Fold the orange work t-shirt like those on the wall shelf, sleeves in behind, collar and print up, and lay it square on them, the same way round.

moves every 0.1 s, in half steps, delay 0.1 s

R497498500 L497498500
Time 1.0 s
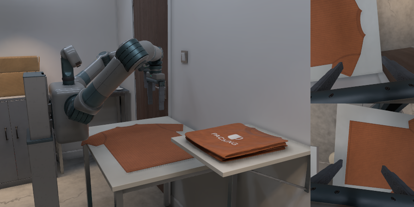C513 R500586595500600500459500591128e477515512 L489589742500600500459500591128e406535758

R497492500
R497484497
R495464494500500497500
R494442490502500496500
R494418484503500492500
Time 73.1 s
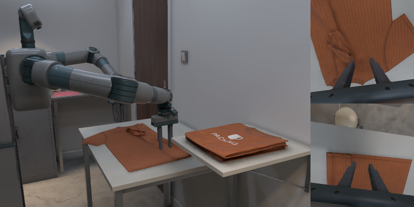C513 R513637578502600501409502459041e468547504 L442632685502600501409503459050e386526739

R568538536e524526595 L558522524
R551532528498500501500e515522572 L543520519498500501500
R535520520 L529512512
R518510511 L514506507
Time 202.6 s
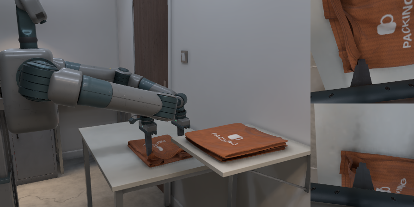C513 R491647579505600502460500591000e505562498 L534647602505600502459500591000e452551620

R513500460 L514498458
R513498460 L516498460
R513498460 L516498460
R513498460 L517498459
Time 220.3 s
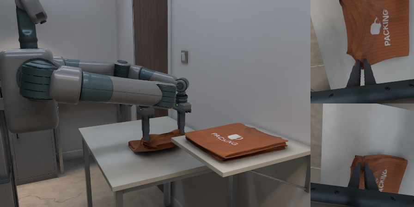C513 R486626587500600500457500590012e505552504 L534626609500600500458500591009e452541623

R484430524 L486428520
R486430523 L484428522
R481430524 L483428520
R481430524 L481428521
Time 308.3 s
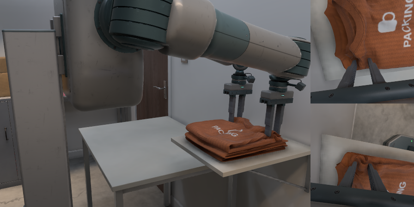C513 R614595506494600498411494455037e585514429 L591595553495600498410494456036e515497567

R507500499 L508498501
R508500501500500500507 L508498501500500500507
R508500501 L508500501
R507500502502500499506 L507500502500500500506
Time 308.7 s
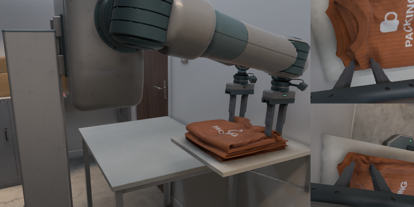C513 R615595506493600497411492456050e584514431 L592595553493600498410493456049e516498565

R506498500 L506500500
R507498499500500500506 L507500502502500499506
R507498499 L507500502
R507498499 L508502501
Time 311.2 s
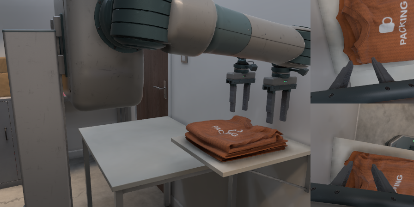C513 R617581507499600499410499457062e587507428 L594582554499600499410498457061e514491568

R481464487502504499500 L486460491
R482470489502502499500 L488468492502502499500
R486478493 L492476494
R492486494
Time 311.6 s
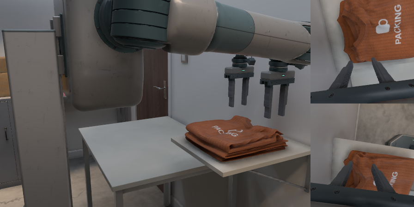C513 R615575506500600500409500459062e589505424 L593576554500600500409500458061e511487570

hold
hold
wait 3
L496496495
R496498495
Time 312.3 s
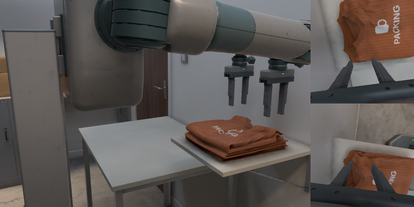C513 R614574506500600500409500459062e590504423 L592575553500600500409500458061e511486570

hold
hold
hold
R499498498500500500478 L500498497500502500479
R502500499500500500460 L503500497500502500460
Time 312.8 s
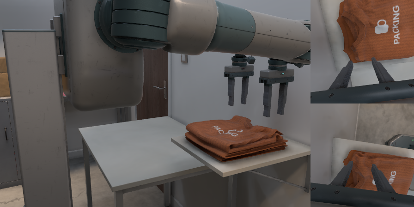C513 R614574506500600500409500459062e590504423 L592575553500600500409500458061e511486570

R504502502500500500460 L510502499500500500461
R510506502500500500467 L516506500500500500474
R514510507 L520508501
R517514507 L523512502
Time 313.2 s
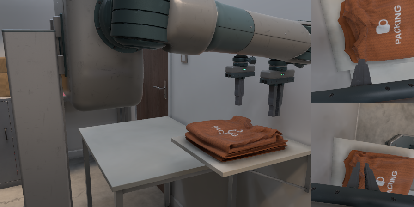C513 R615575507500600500409500459000e589504424 L594576554500600500409500459000e512487569

R517516507 L524514503
R515516508 L523514502
R514518507 L521516500
R512518505 L518518500
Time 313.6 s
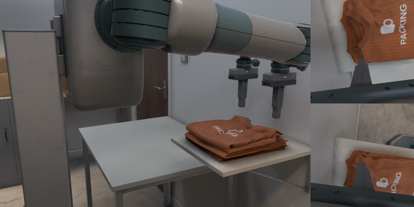C513 R618578508500600500409500459000e587505428 L598578555500600500409500459000e515489567

R510520505 L516520500
R510520505 L514520498
R508522503 L513522499
R508522503 L511524498
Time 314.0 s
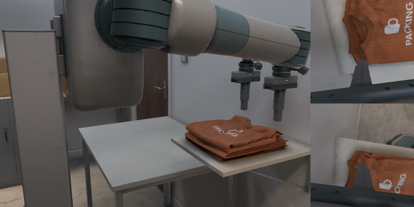C513 R620582510500600500409500459000e585507431 L601582555500600500409500459000e518492564

R504524502 L509526498
R503524500 L505526496
R500524497 L500526497
R497524497 L496526495
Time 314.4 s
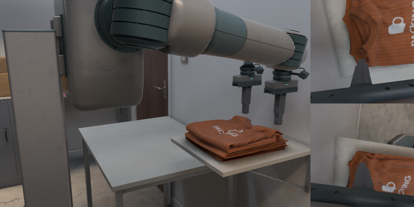C513 R621586511500600500409500459000e583509434 L603586555500600500409500459000e520495562

R493524495 L492528494
R490526495 L488526492
R491524492 L485524492
R489524491 L484522490
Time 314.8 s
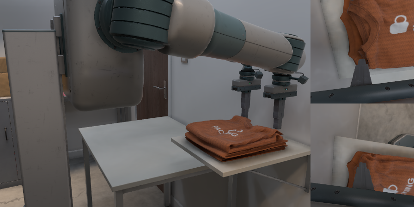C513 R621590511500600500409500459000e582511434 L602591555500600500409500459000e520497562

R489522491e497510503 L484520490
R491520492 L484518490
R492514494 L485512492
R495508494 L488506492
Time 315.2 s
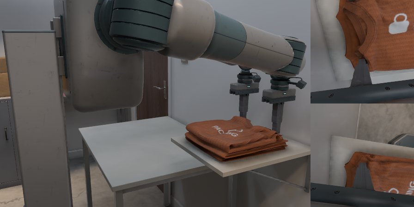C513 R619594510500600500409500458000e583513433 L599594554500600500409500459000e518499563

hold
hold
hold
L497500497
Le512502490
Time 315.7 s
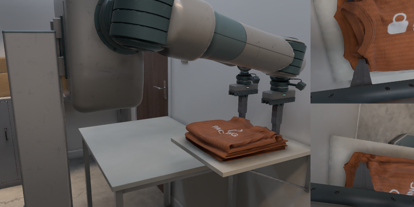C513 R619595510500600500409500459000e583514433 L598595553500600500409500459000e518500564

hold
hold
hold
hold
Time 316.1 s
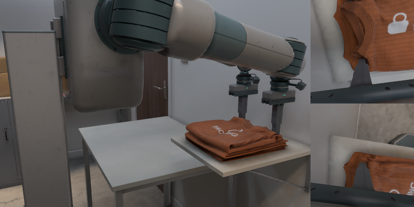C513 R619595510500600500409500459000e583514433 L598595553500600500409500459000e518499564

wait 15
R496500495
L497500497
hold
R496500495
L497500497
R499500496
R499500496
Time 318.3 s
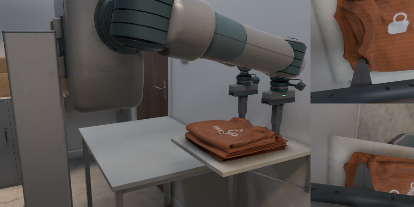C513 R619595510500600500409500459000e583514433 L598596553500600500409500459000e518499564

L499500496
R496502495
L499500496
R496502495
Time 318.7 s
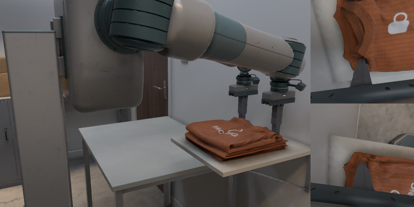C513 R619596510500600500409500459000e583514433 L598596553500600500409500459000e518499564

R499502496 L499500498
R502502496 L502500499
R504500499 L504500502
R504500499 L507500502
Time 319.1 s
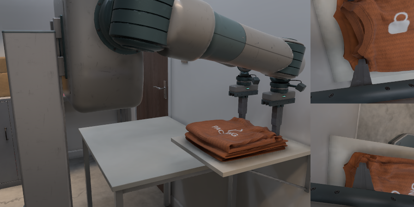C513 R619596510500600500409500459000e582514433 L599596553500600500409500459000e518499563

R504500499 L507500502
R504500499 L508500501
R504500499 L507500502
R504500499 L507500502
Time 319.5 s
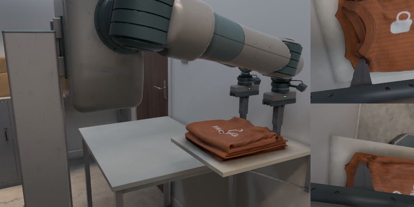C513 R620597510500600500409500459000e581514435 L600597554500600500409500459000e519500562

R506500498 L507500502
R506500498 L507500502
R506498498 L507500502
R504500499 L506500500
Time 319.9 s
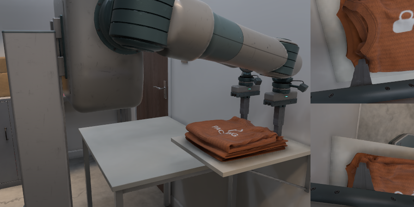C513 R622597511500600500409500459000e580514437 L601597555500600500409500459000e520501561

R504500499 L507500499
R504500499 L508498501
R505498496 L507498502
R503498497 L507500502
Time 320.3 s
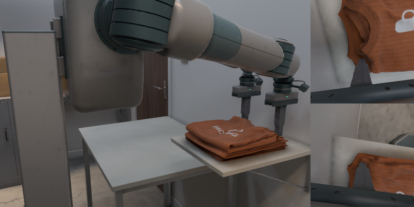C513 R623597511500600500409500459000e578514439 L603597555500600500409500459000e521502560

R503500497 L507500502
R503500497 L507502502
R503500497 L506502500
R503498497 L506502500
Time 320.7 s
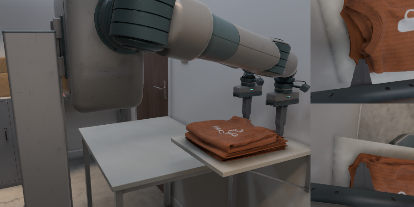C513 R624597512500600500409500459000e577514442 L604598556500600500409500459000e523503558

R503498497 L506502500
R502500496 L507502502
R500500494
hold
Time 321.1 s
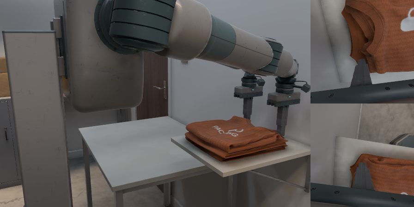C513 R626598513500600500409500459000e573514446 L606599557500600500409500459000e524504557

hold
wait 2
R494496490
hold
hold
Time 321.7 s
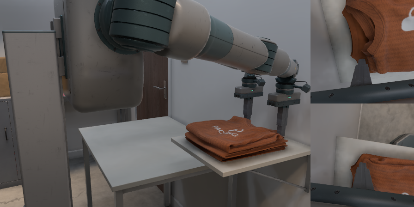C513 R626598513500600500409500459000e571513449 L606599557500600500409500459000e524504557

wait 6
L497494497
L497488497
L497480497
L495472497
L490472495
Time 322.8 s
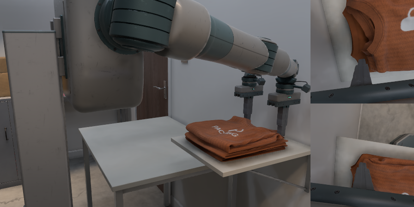C513 R626598513500600500409500459000e571513448 L606597557500600500409500459000e524503557

L486472493
L482476492
L477478488
L473484487
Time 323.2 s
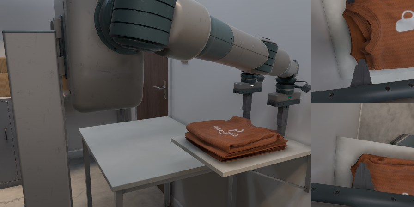C513 R626598513500600500409500459000e571513448 L604593557500600500409500459000e522500559

L471492485
L474502485
L477510488
L482512489
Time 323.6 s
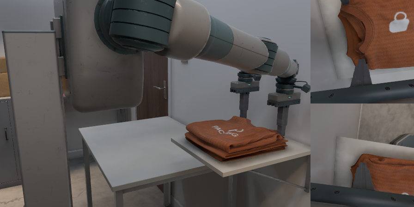C513 R626598513500600500409500459000e571513448 L600593555500600500409500459000e519498563

L486512491
hold
hold
hold
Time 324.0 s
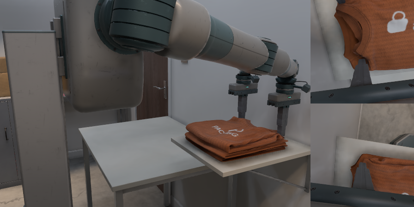C513 R626598513500600500409500459000e571513448 L598595554500600500409500459000e518499564

hold
L497498497
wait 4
L497500497
L497502497
L497504497
L497506497
L499506496
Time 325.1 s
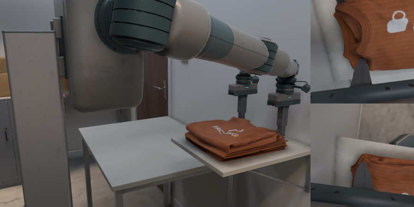C513 R626598513500600500409500459000e571513448 L598595554500600500409500459000e517499564

L497506497
L497506497
L499506498
L499506498
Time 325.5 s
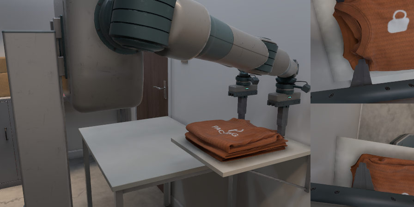C513 R626598513500600500409500459000e571513448 L598596554500600500409500459000e518500564

L500506497
L499508496
L497498497
hold
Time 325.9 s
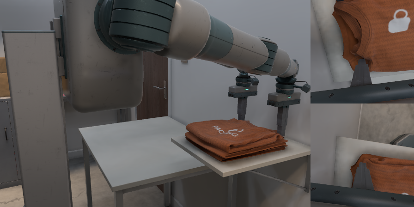C513 R626598513500600500409500459000e571513448 L598597554500600500409500459000e518501564

L499496498
hold
hold
hold
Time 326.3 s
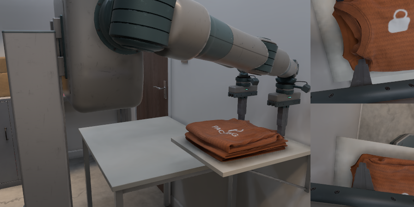C513 R626598513500600500409500459000e571513448 L598597554500600500409500459000e518501564

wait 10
L497500497
hold
L497502497
hold
hold
L500500497
L502502499
L504502499
L506502500
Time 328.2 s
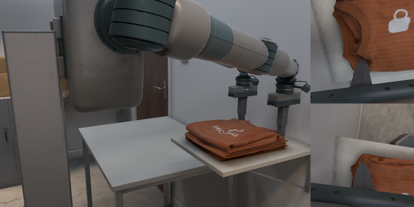C513 R626598513500600500409500459000e571513448 L598597554500600500409500459000e518501564

L506500500
L506500500
L506500500
L506502500
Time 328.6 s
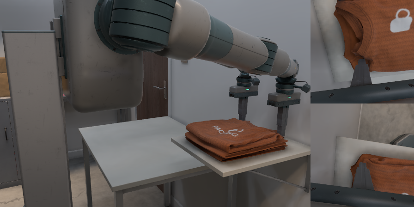C513 R626598513500600500409500459000e571513448 L599598555500600500409500459000e519501563

L506500500
L504500499
L504500499
L504502499
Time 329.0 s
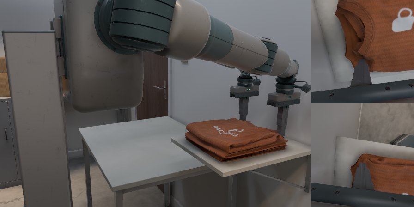C513 R626598513500600500409500459000e571513448 L600598555500600500409500459000e519502562

L506502500
L506500500
L506500500
L504502499
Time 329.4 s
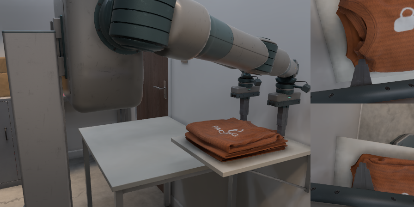C513 R626598513500600500409500459000e571513448 L601598556500600500409500459000e520502561

L504502499
L504500499
L504500499
L504500499
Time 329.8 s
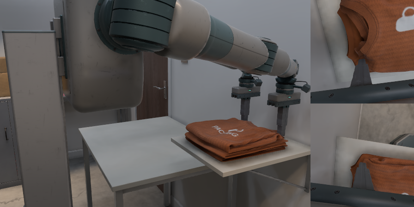C513 R626598513500600500409500459000e571513448 L602599556500600500409500459000e521503560

L506502500
L506502500
L506502500
hold
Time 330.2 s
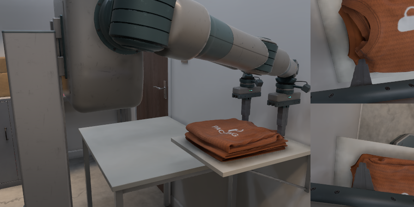C513 R626598513500600500409500459000e571513448 L603599557500600500409500459000e522504559

L503502500
hold
L502500499
hold
hold
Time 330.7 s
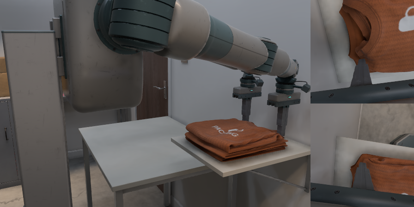C513 R626598513500600500409500459000e571513449 L604599557500600500409500459000e523504558

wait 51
R493492492 L500496497
R492486491 L500490497
R493472492 L500478497
R494462490500500500510 L499464498502500499510
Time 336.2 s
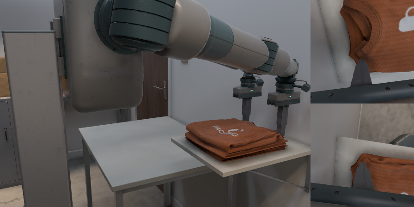C513 R626597513500600500409500459000e571513448 L604599557500600500409500459000e523504558

R494450490 L496450495
R490442488500500500520 L493442495502500499521
R484438488 L489436496
R479440481501500502521 L485436495500500500519
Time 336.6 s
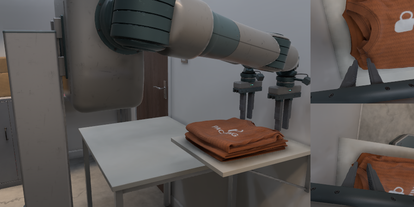C513 R626590512500600499409500459030e577511443 L604592557501600501409501459029e521500560

R473442478 L481438493
R472444477501500502515 L477440491500500500516
R469444477 L474442491
R468446478500500500516e524476466 L472442490500500500516
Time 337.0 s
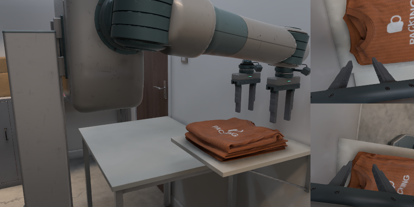C513 R622581510500600500409500459066e584507434 L601582556501600501409501459064e518494564

R468446478e521474469 L468444491
R468448478500500500515e519474473 L468446488500500500516
R466450479 L465448488
R466452479501500502516 L464448486500500500516
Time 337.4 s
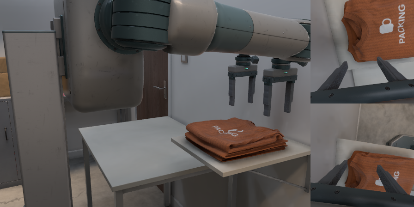C513 R617573507501600500409501459097e588503426 L597574555501600501409501459096e514488568

R465450478 L463450485
R463452479498500501511 L460450484500500503512
R463456479498500501500 L459456483
R466462479498500501504 L463460485498500501504
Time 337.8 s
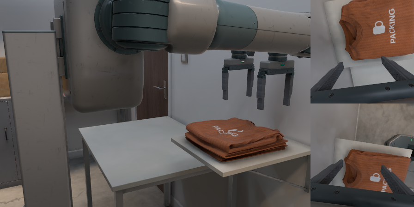C513 R612565504500600500409501459124e591500421 L591566553501600501409501459124e509483571

R473470484 L470470487500500500500
R481478487 L478478490
hold
R495494494
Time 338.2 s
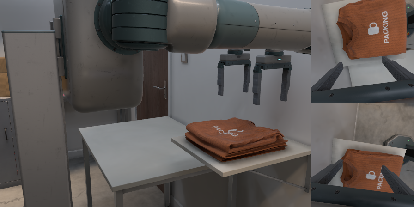C513 R608561502500600500409500459128e593498418 L587561552501600501409501459128e505480574

hold
hold
R492494494 L493494495
R486488491 L485486492
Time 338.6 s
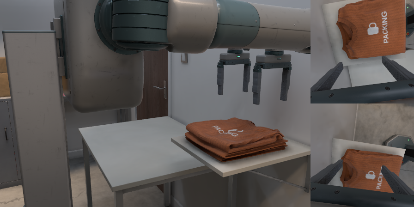C513 R608561502500600500409500459128e593497418 L586561552501600501409501459128e504479574

R476476484 L473474487e493484504
R463464479 L461464483e479476510
R449454472 L449454478
R441450466e510476475 L438448474498500501500
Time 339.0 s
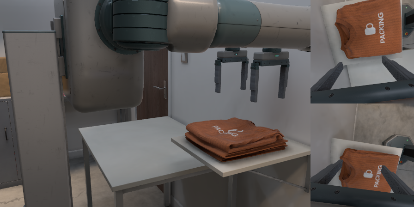C513 R604557500500600500409500459128e594496416 L582558550501600501409501459128e502477575

R437448464e510472472 L431446472
R434450464 L430446471
R432456461 L427452471
R432460461 L427456471
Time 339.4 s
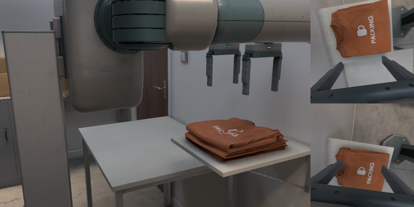C513 R594549495501600500409501459128e596492411 L572549546501600500409501459128e495472579

R431462460 L424462471
R431464460 L423464469
R428468459 L421466468e456480514
R426468458 L421466468
